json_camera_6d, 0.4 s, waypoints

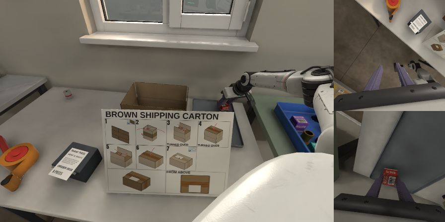R 323 -39 884, -11 36 93, -97 15 -17, 44. L -416 188 153, 0 76 65, 78 -40 48, 49. Base. Head -38 40. Camera 579, 0 -76 -65
{"right": {"position": [0.323, -0.039, 0.884], "rotation": [0.197, 0.920, -0.339, -0.974, 0.145, -0.171], "gripper": 0.044}, "left": {"position": [-0.416, 0.188, 0.153], "rotation": [-0.626, -0.504, 0.594, 0.779, -0.405, 0.478], "gripper": 0.049}, "base": [0.000, 0.000, 0.000], "head": [-0.659, 0.701]}

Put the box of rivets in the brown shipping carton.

{"right": {"position": [0.242, -0.124, 0.781], "rotation": [0.440, 0.860, -0.260, -0.863, 0.325, -0.387], "gripper": 0.033}, "left": {"position": [-0.416, 0.188, 0.153], "rotation": [-0.626, -0.505, 0.594, 0.780, -0.405, 0.478], "gripper": 0.049}, "base": [0.000, 0.000, 0.000], "head": [-0.658, 0.701]}
